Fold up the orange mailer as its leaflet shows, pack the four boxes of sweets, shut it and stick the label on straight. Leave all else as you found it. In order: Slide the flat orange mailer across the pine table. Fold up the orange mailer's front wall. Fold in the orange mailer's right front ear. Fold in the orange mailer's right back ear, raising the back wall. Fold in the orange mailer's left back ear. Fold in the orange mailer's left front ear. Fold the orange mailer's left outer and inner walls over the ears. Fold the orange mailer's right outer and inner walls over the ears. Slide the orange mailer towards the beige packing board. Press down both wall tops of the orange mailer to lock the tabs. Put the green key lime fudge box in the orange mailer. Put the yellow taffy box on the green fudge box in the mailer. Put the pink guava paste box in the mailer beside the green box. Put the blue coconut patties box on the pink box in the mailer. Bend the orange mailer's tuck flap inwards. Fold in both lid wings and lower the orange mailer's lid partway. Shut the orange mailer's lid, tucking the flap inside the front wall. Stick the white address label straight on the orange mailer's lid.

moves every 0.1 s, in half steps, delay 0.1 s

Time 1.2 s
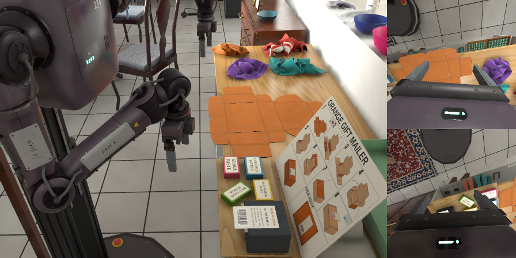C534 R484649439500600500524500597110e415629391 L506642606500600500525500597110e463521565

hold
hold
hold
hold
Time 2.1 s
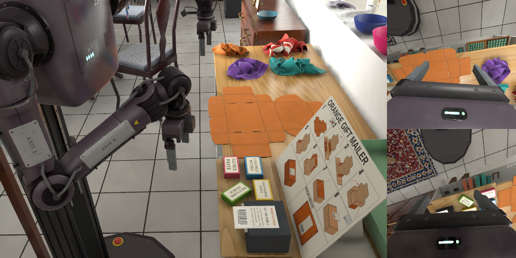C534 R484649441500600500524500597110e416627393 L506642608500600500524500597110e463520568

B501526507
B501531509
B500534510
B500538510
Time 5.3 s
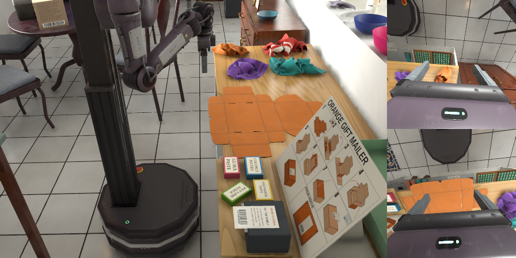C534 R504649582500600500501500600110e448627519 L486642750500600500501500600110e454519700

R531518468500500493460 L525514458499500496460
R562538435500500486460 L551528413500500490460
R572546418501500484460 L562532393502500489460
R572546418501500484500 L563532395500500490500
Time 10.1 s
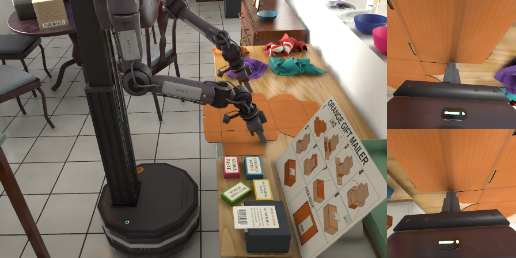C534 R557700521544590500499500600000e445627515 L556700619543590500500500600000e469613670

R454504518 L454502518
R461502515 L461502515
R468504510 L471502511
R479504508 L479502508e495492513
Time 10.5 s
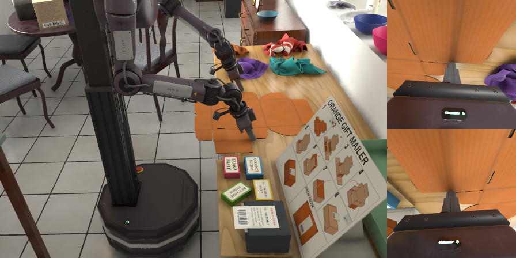C534 R548700525541591500499500600000e438627515 L548700622541591500500500600000e464612675

R486504505 L488502504
hold
hold
R478478510504498495500 L503476490507518503540
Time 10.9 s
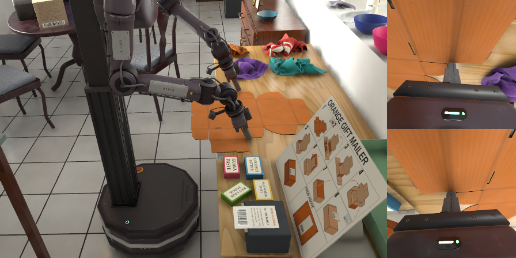C534 R545700526541591500499500600000e435627515 L544700624541591500500500600000e463610678

R453456523506496488500 L506452481512542506540
R423462532511494480500 L505456472519566509540
R397484541512492475500 L495480465525584512540
R386496543513492474500 L493492459528592512540
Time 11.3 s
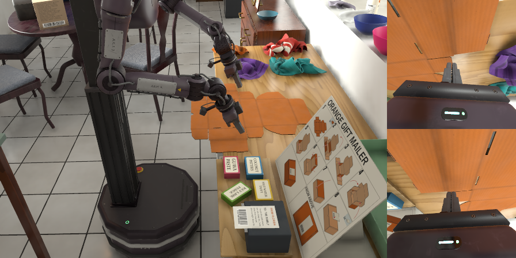C534 R538695530547588504497497600000e421624514 L545694621538593498521494598001e467608678

R386496543513492474500 L492494457528592512540e563486478
R387498545512492472500 L492494457528592512540
R386498546512490472500 L492494461528594512540
R384500547512490472500 L493496459524594513540
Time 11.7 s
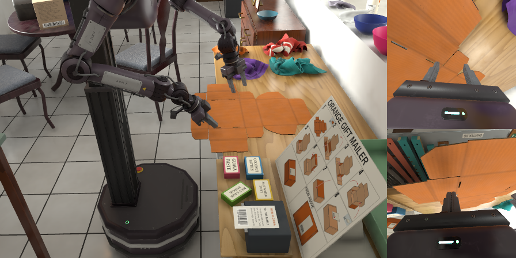C534 R510694541564575516488488599000e397611512 L543693611525597496584480550066e479606674

R385506549514490471500 L496498459519594513529
R392518549511490468500 L501502460510596515500
R402532549509490467500 L509506460503596515500
R432548550508490473500 L510510459500596517500
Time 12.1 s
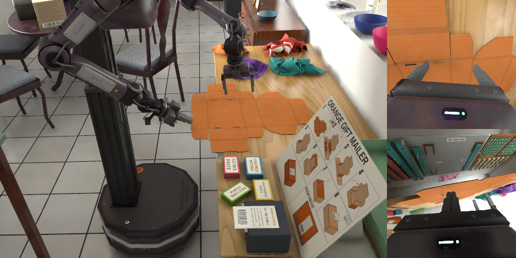C534 R488695551575561527479483596000e386599510 L542692604514599496598485487110e492602664

R470560548505492479500 L510512459498596518500
R517556545504496488500 L510510459498596518500
R551542542 L510510461497594517500
R560520534 L507508468498580514500e541468395
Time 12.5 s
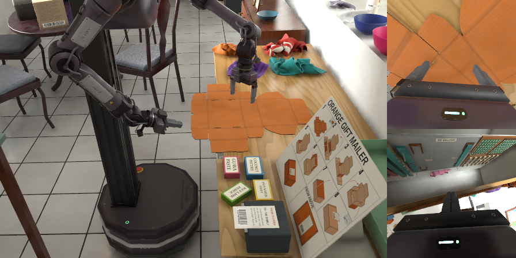C534 R479707563583544534470484594000e393607515 L545695594493600493558498419110e503597649

R553500527 L504506475499564513500e530464393
R548492523 L502506479500556510500e516470384
R537492518 L503502483499542506500e502482398
L504496492500520503500e496488442
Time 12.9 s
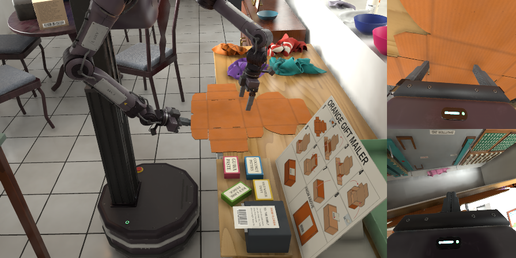C534 R491709569583544534470484594000e400613520 L546698587480598498508500400110e510590625

R501498502 L500496500500504500500e498498480
Le498502497
hold
R500500500
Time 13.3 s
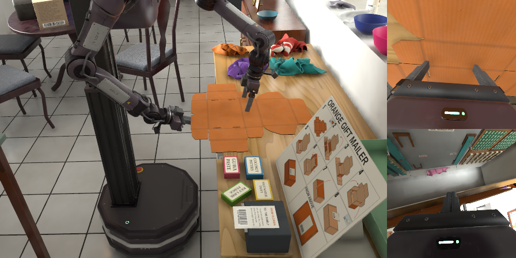C534 R494708570583544534470484594000e401614520 L547697586479598500500500400110e509589618

hold
hold
L496496501
L494496502
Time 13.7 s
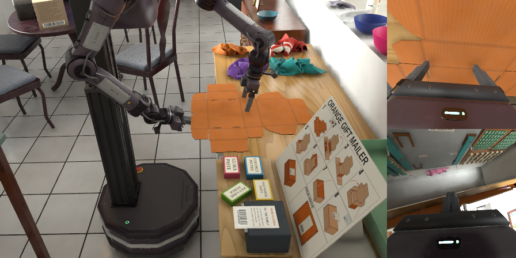C534 R494708570583544534470484594000e401614520 L547697586479598500500500400110e509589618

hold
hold
hold
L496508501
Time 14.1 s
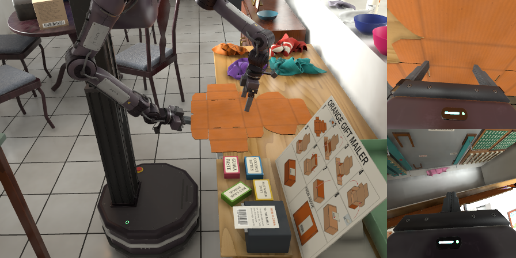C534 R494708570583544534470484594000e401614520 L547697586479598500500500400110e509589620

L494520502
L492526503501500502500e476512441
R500492500 L497520502500500500500e474512438
R508456497 Le480512461
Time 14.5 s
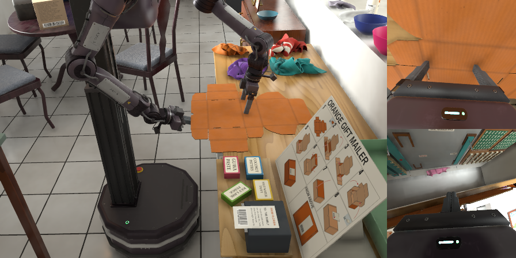C534 R494708570583544534470484594000e401614520 L546701587478598500500500400110e507590613

R521416495
R536400499
R546400507
R556404510 L497510500
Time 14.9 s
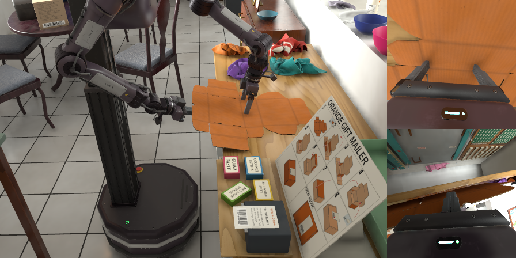C534 R496696569583544534470484594000e394609517 L547701587479598500500500400110e504591608

R561408511
R568414511
R577422509
R588434507
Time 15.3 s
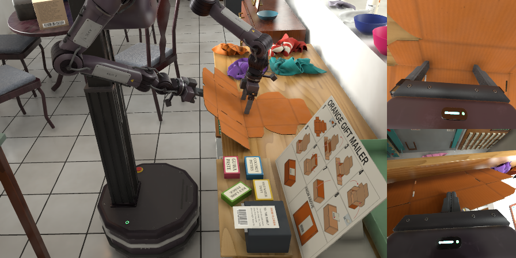C534 R510674571583544534470484594000e393608517 L547701587479598500500500400110e504591608

R595446507
R599460506
R596472504
R558486503
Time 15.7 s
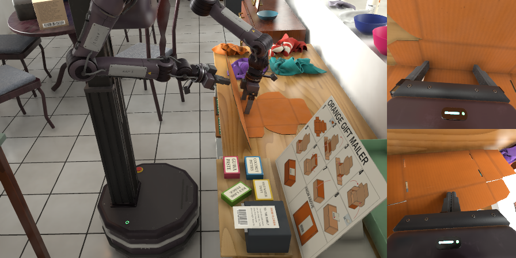C534 R531662572583544534470484594000e404616521 L547701587479598500500500400110e504591608

R513496501
R461506500
R420520497e442466490
R402536496
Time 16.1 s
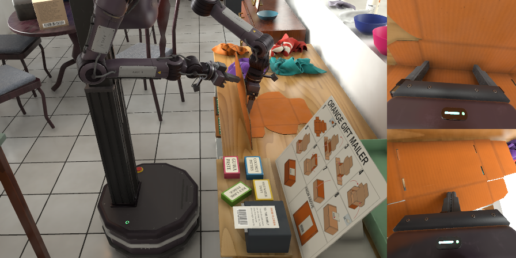C534 R535661572583544534470484594000e407618522 L547701586478598500501500400110e505591608

R409546495
R423554495
R435556494 L488514501
R459538497 L472520502500502503500e506508533
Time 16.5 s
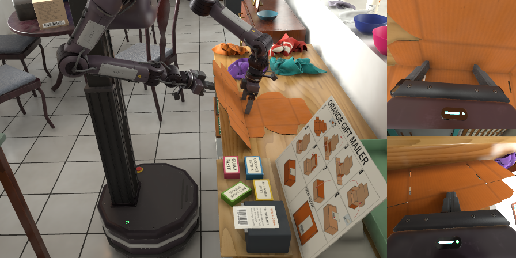C534 R516670572583544534470484594000e395610519 L547701586479598500501500400110e504591608

R482518498 L468514500e514512566
R494510499 L483496500500502500500e507518576
R493508500 L497484502499502496500
R490506500 L500478503
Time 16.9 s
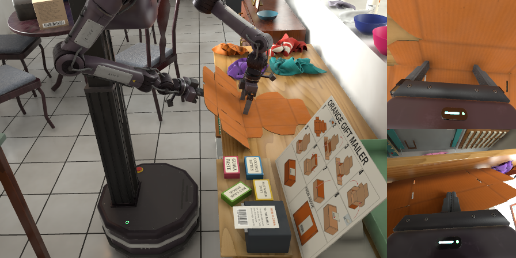C534 R510676571583544534470484594000e393608518 L545701586480598500500500400110e507593619

R488506501 L494476499499500498500
R490508500 L493478500500500497500
R492508499 L494482502500500497500
R494508499 L494484499499500496500
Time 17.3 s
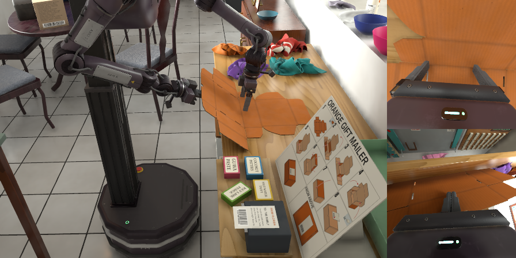C534 R508678571583544534470484594000e393608517 L545696586483598500499500400110e508593628

R489518498 L484484499499500488500
R482526498 L472484498500500478500e480522575
R483520497 L462486498500500473500
R490510500 L461488496499500471500
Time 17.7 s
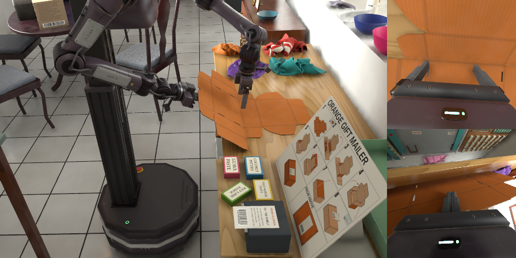C534 R507681571583544534470484594000e393608517 L543693586489599500499500400110e506596640

R485520493 L468500496500500476500
R472540485 L476510497499500481500
R465554481 L483514497499500488500
R462556480 L489512498500500493500
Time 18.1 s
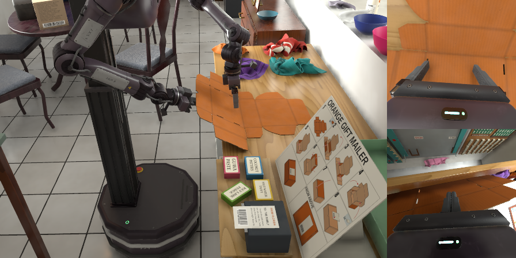C534 R502687569583544534470484594000e394608516 L535693585510599500500500400110e501599651

R460556481 L490514500
R460556481 L491518501500500497500
R471538486 L496520501501500494500
R487516495 L500522500
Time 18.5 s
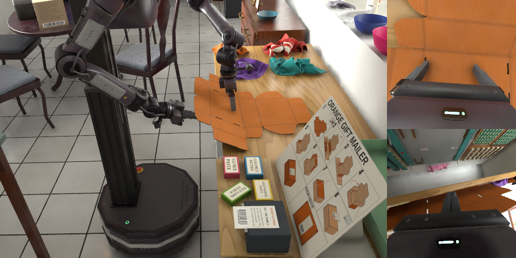C534 R495698566583544534470484594000e395609515 L534696585514599500500500400110e500600652

L503524500500500497500
L507522500499500496500
R500498500 L506516501
L504514502
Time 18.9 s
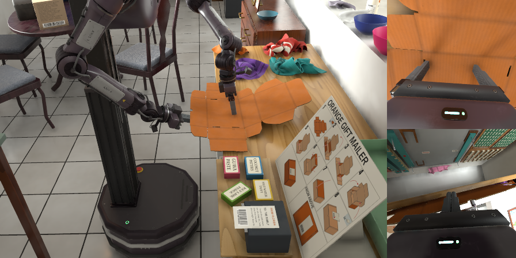C534 R492702564583544534470484594000e396610515 L534700585517599500500500400109e499601651

hold
hold
hold
R498496504
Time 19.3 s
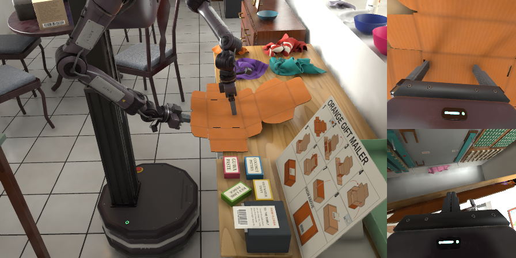C534 R492702564583544534470484594000e396610515 L534700585517599500500500400109e499601651

R494486526
R487476551
R485470562
R488466560500498500500
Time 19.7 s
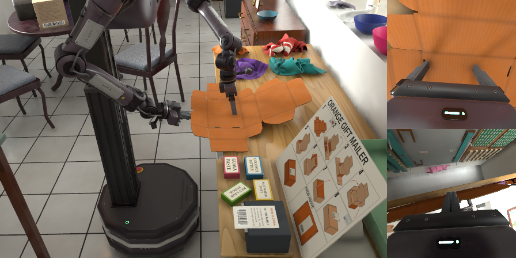C534 R491700568583544534470484594000e394609518 L535700585517598500499500400110e499601651

R505454545501498504500
R523446530500500510500
R543448523501500512500
R559460518502498513500
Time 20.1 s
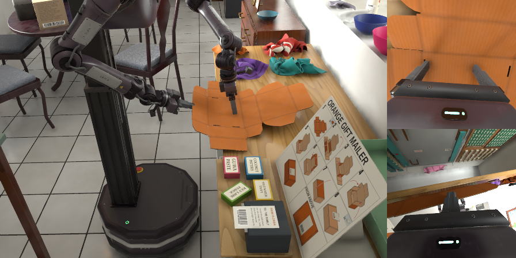C534 R491691578581548533471483594000e391605522 L535700585518598500498500400110e499601651

R570476512502498510500
R573492507501498509500
R571508507501498509500
R565524506500500507500
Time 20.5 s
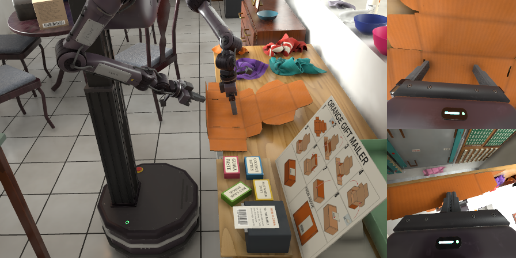C534 R504687580576555534472480594000e395609524 L535700585518598500498500400110e499601651

R554540504500500507500
R543546502500500507500
R520534501
R507524500
